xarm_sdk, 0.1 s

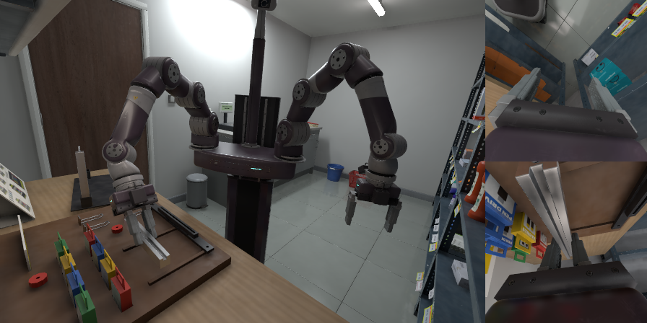R 552 -123 97, 28 49 -82, -87 50 1, 24. L 323 433 124, 0 0 -100, 0 100 0, 94. Base. Camera 948 197 438, -94 -21 -28, -24 97 7
right.set_servo_cartesian([552.4, -123.5, 97.1, 179.4, 34.5, -120.3])
right.set_gripper_position(215)
left.set_servo_cartesian([322.6, 433.0, 123.8, -179.9, -0.1, 180.0])
left.set_gripper_position(850)
base.move(0.0, 0.0, 0.0)

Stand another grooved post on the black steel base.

right.set_servo_cartesian([552.9, -136.9, 133.8, 175.1, 38.1, -132.4])
right.set_gripper_position(0)
left.set_servo_cartesian([322.5, 433.0, 123.9, -180.0, -0.1, 180.0])
